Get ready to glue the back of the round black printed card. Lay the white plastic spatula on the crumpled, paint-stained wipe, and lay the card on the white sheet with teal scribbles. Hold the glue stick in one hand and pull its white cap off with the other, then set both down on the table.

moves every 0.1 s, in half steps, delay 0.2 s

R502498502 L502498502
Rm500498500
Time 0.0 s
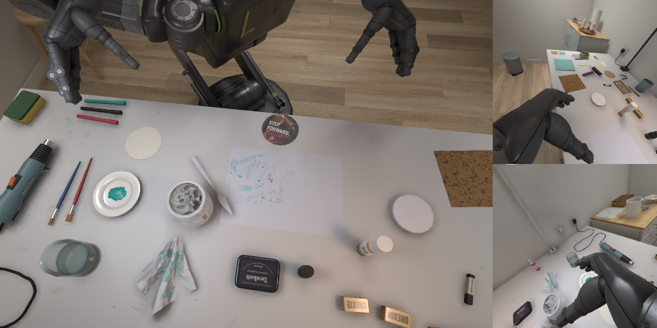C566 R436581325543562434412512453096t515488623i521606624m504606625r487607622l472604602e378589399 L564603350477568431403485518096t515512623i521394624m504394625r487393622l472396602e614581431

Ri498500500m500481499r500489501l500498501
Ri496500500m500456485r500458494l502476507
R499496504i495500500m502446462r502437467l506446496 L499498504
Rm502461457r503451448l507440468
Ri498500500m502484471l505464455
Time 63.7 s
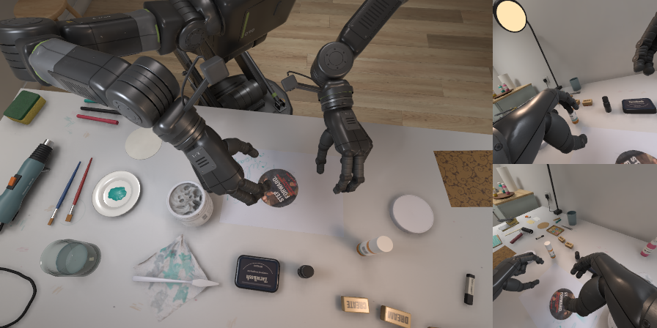C566 R501606294554581523522512403046t515517624i523577625m506577625r490540566l478539560e402578347 L540625295487581443454546576050t515486624i524421625m506421625r490460566l478461560e585579400

R506490501483510513500 L535504487482472527500
R504492501490506508500 L537506487482472527500
L537506489482474529500
R500496502498502502500 L537506489483476531500
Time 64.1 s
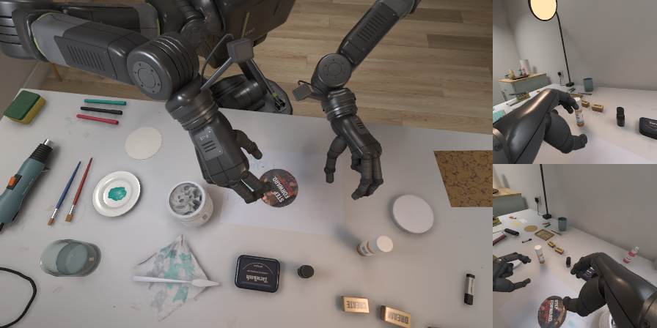C566 R502605293548588508514501401046t515517624i523577625m506577625r490540566l478539560e405571349 L547626292486572432433544560050t515486624i524421625m506421625r490460566l478461560e587586398

L539506490485480532500
L539508492485482534500
L538510494486484536500
L538508494486484538500
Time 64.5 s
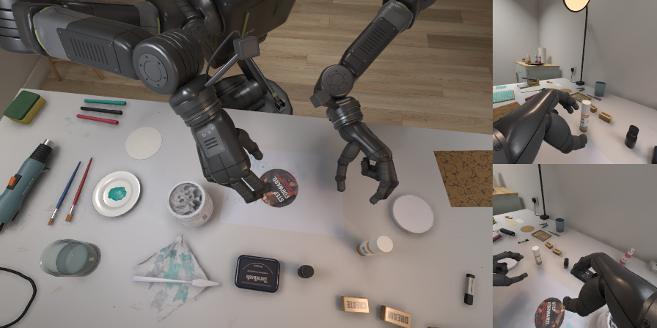C566 R502604292547588506512500401046t515517624i523577625m506577625r490540566l478539560e405570350 L554627289483561422417534545050t515486624i524421625m506421625r490460566l478461560e591593398

L538508494486484538500
L536508493484486536500
L533514491487486532500
L528520485488488528500
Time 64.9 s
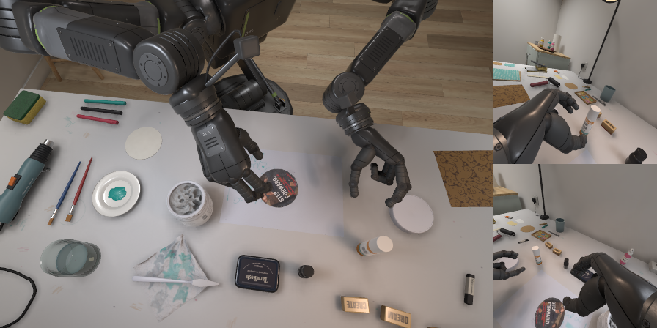C566 R502604292547588506512500401046t515517624i523577625m506577625r490540566l478539560e405570350 L561629287478548415407515533050t515486624i524421625m506421625r490460566l478461560e594601399

L515532477492492521500
L503542468495496513500
L494548462
L491546463
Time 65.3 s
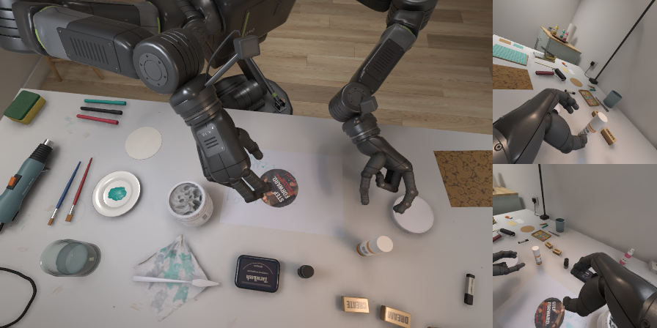C566 R502604292547588506512500401046t515517624i523577625m506577625r490540566l478539560e405570350 L565634283477538411403501526050t515486624i524421625m506421625r490460566l478461560e593608397

L492536472
L494522482
L497510493
hold
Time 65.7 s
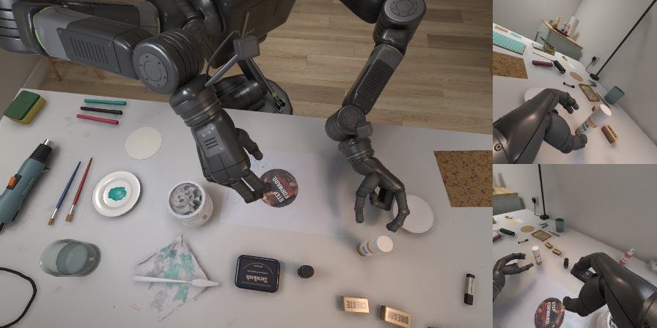C566 R502604292547588506512500401046t515517624i523577625m506577625r490540566l478539560e405570350 L564642276477538410403500525050t515486624i524421625m506421625r490460566l478461560e587614393

hold
hold
L498500498
L498500491
L494504480
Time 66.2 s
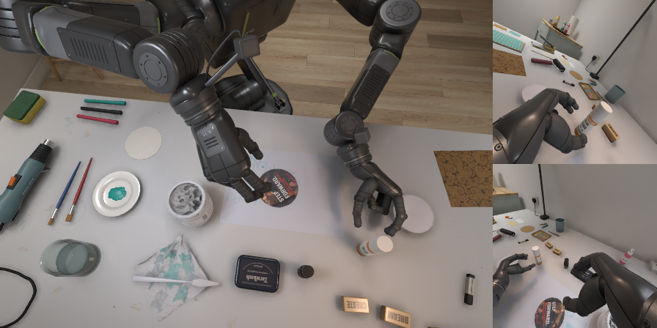C566 R502604292547588506512500401046t515517624i523577625m506577625r490540566l478539560e405570350 L564643275477538410403500525050t515486624i524421625m506421625r490460566l478461560e586614393

L493504474
L492506470
L494504472
L493500476
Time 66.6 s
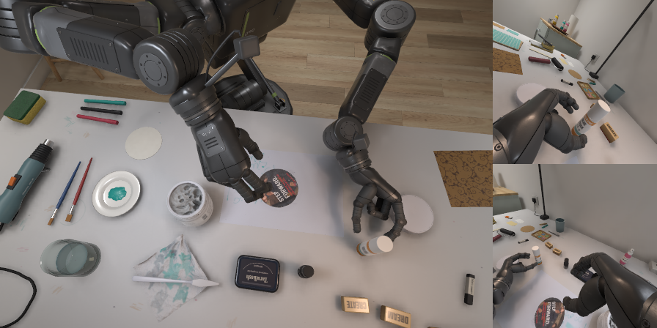C566 R502604292547588506512500401046t515517624i523577625m506577625r490540566l478539560e405570350 L563644271477538410403500525050t515486624i524421625m506421625r490460566l478461560e581616390

L494498480
L497496487
L498498491
hold
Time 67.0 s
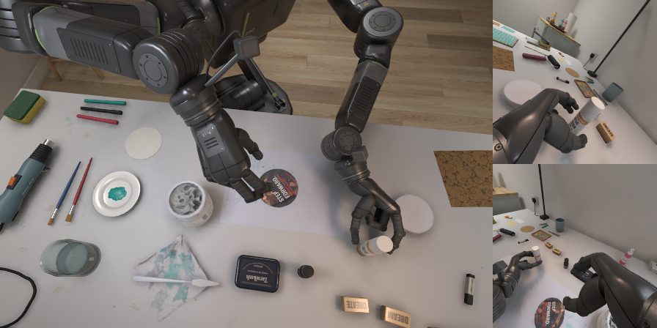C566 R502604292547588506512500401046t515517624i523577625m506577625r490540566l478539560e405570350 L561645266477538410403500525050t515486624i524421625m506421625r490460566l478461560e575617387

hold
L502496502
Lt500494500i500505500m500504500
hold
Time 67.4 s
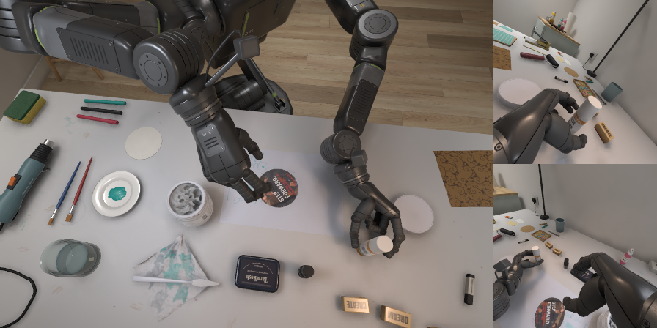C566 R502604292547588506512500401046t515517624i523577625m506577625r490540566l478539560e405570350 L561645265477538410403500525050t515486624i524421625m506421625r490460566l478461560e574617387

Lt500495500i500505500m500504500
Lt500496500i500504500m500504500
Lt500496500i500504500m500504500
Lt500496500i500504500m500504500
